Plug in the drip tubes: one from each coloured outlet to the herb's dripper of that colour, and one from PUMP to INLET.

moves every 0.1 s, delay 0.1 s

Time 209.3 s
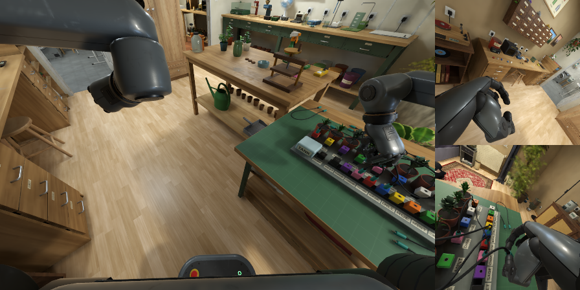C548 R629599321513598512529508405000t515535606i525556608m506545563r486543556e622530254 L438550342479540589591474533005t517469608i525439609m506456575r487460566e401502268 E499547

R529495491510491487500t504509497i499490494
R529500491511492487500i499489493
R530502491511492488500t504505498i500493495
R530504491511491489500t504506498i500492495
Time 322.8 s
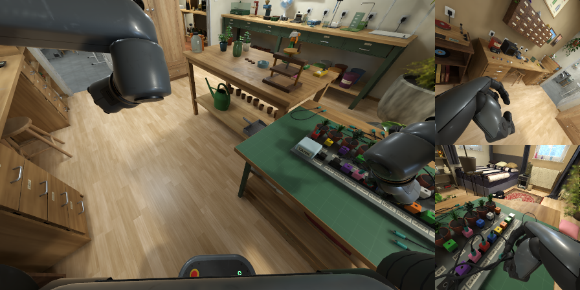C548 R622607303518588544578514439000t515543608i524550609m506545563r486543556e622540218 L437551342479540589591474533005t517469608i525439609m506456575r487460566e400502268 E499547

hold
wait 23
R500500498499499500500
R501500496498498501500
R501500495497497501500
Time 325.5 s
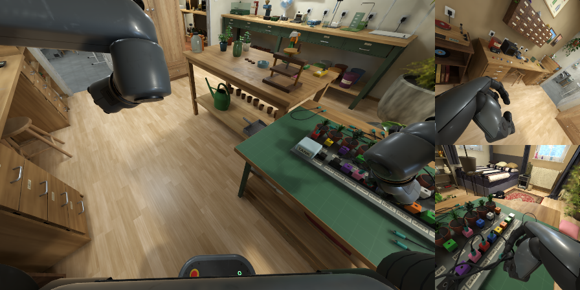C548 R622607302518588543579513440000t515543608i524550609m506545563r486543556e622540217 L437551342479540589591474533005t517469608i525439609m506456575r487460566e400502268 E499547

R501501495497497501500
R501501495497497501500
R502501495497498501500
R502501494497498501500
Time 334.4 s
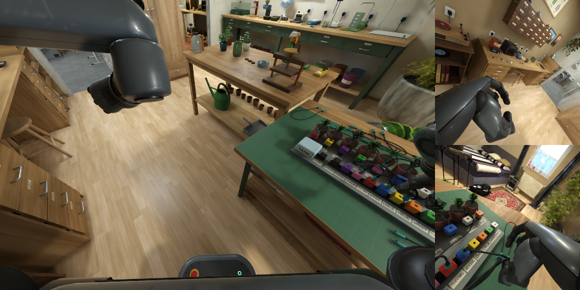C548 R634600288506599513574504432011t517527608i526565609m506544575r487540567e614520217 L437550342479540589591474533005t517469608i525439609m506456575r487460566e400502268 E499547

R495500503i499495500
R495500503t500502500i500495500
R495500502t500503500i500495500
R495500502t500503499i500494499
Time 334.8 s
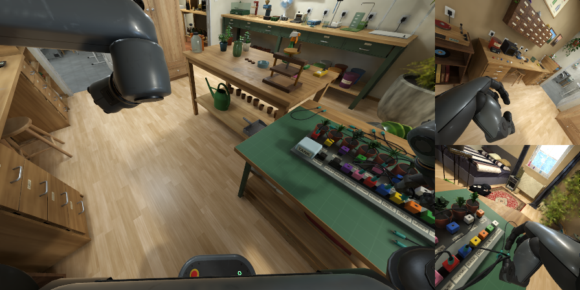C548 R632600289506599513574504432006t517529608i525559609m506544575r487540567e615520218 L437551342479540589591474533005t517469608i525439609m506456575r487460566e400502268 E499547

R495500502500501500500t500504499i500494499
R494500502500502500500t500504500i500495500
R494500502500502500500t500504500i500496500
R495500502500502500500t500504500i500495500
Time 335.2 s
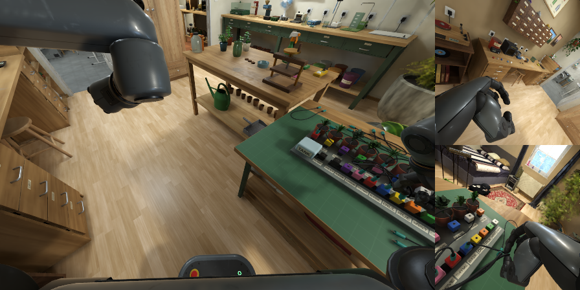C548 R629600290506599513572504431000t517534608i524552609m506544575r487540567e616521220 L437551342479540589591474533005t517469608i525439609m506456575r487460566e400502268 E499547

R495500502t500505499i500495498
R495500502500501500500t500505499
R495500502500502500500t500501499i500499499
R495500502500503500500t501503498i500496497m500500499r500500499
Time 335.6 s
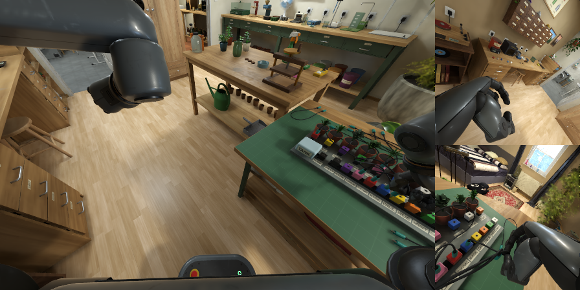C548 R627600291507599513571504429000t517536608i524550609m506544575r487540567e617522222 L437550342479540589591474533005t517469608i525439609m506456575r487460566e400502268 E499547

R494499503500503500500t501506497i500494496m500500497r500500497
R494499503500503500500t501507496i500493495
R494500502500504500500t501507497m500500497r500500497
R494500501500504500500m500500497r500500497
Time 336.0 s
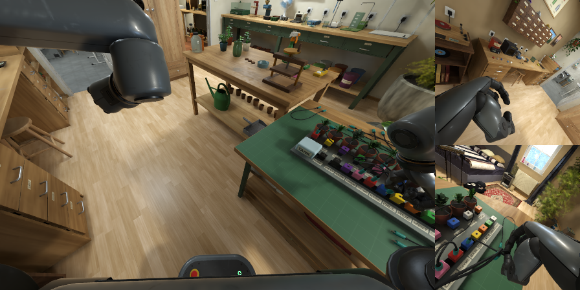C548 R625600293507599512567504426000t517536607i524549609m506544572r487540564e618523225 L437551342479540589591474533005t517469608i525439609m506456575r487460566e400502268 E499547

R494499502500504500500m500500497r500500497
R494499502500504500500m500500497r500500497
R494499502500504500500m500500497r500500497
R493499502500504499500m500500497
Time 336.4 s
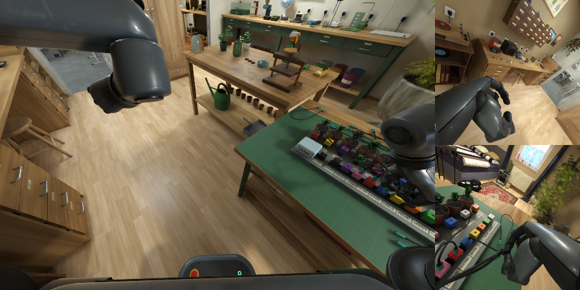C548 R623601293508599512562504422000t517537608i524550609m506544568r487541560e619524227 L437550342479540589591474533005t517469608i525439609m506456575r487460566e400502268 E499547

R500499498500500500500m500500497r500501498
Rm500500497r500501498
Rm500501498
Rm500501498r500501499
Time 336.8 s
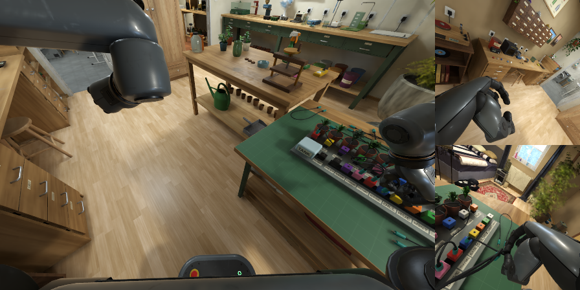C548 R623601293508599511562504421000t517537608i524550609m506544565r487541558e619524227 L437550342479540589591474533005t517469608i525439609m506456575r487460566e400502268 E499547

hold
Rr500501499
hold
R499501499
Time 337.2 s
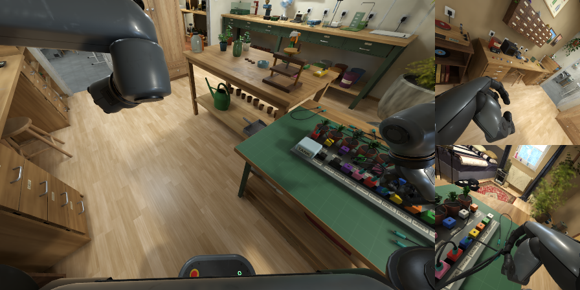C548 R623601293508599511562504421000t517537608i524550609m506545563r486543556e619524227 L437551342479540589591474533005t517469608i525439609m506456575r487460566e400502268 E499547

R498508499500499500500
R497516499500496500500
R496524498500493500500
R496530498500492500500
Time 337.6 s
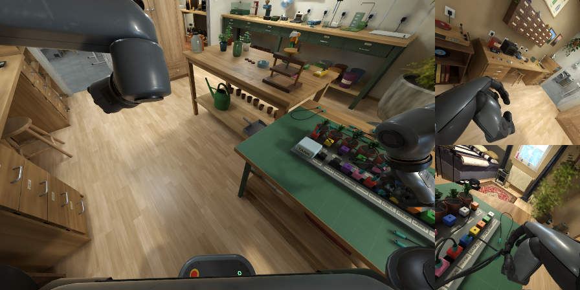C548 R622606293508599512565504424000t517537607i524549608m506545563r486543556e620524229 L437551342479540589591474533005t517469608i525439609m506456575r487460566e400502268 E499547

R497531499501491500500
R498530500501491500500
R499528500500493500500
R500524501500495500500
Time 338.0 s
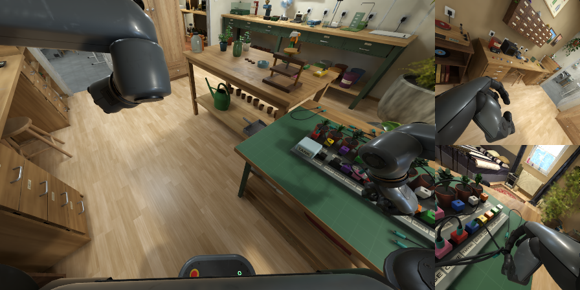C548 R621619293506599513574504433000t517537607i524549608m506545563r486543556e621526233 L437551342479540589591474533005t517469608i525439609m506456575r487460566e400502268 E499547

R501520502500497500500
R501515502500498500500
R501512502
R501509503
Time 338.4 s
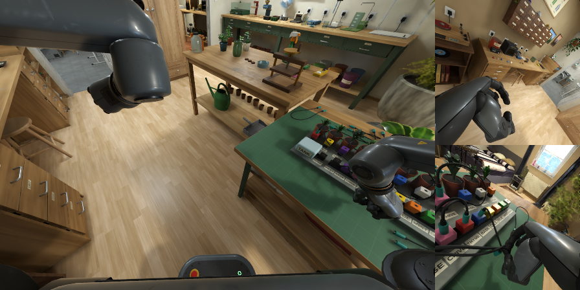C548 R622627294506599513577504436000t517537607i524549608m506545563r486543556e623529237 L437551342479540589591474533005t517469608i525439609m506456575r487460566e400502268 E499547

R501507503
R501505502
hold
hold
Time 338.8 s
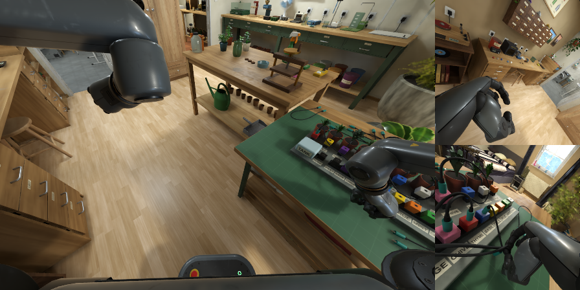C548 R623630295506599513577504436000t517537607i524549608m506545563r486543556e623530239 L437551342479540589591474533005t517469608i525439609m506456575r487460566e400502268 E499547

R500500500
hold
hold
hold
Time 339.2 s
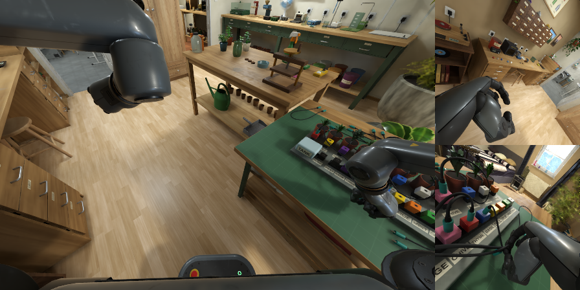C548 R623630295506599513577504436000t517537607i524549608m506545563r486543556e623530239 L437551342479540589591474533005t517469608i525439609m506456575r487460566e400502268 E499547

hold
Rt501503500i500497500m500500501r500500501
Rt500491508i501512509m500499505r500499504
Rt500477512i502530513m500498508r500497507
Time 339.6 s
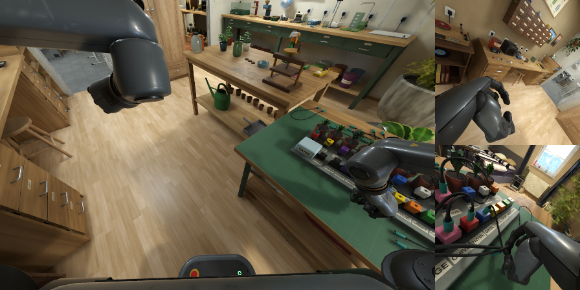C548 R623630295506599513577504436000t517536610i524551611m506544565r487542558e623530239 L437551342479540589591474533005t517469608i525439609m506456575r487460566e400502268 E499547

Rt500471511i503536511m500500506r500499506
Rt500476506i503532505m500501506r500500506
Rt500487502i502521501m500501505r500500504
Ri501513499
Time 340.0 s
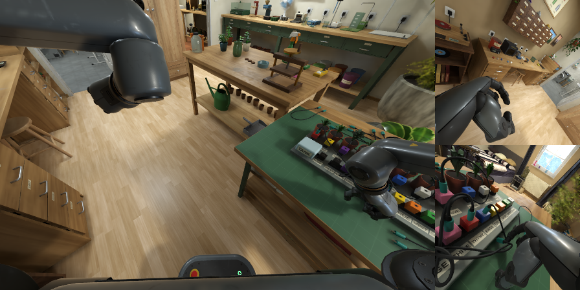C548 R623630295506599513577504436046t517506621i528592622m506544574r487541566e623530239 L437551342479540589591474533005t517469608i525439609m506456575r487460566e401502268 E499547

hold
Ri500501500
Ri500498500
Ri500496501
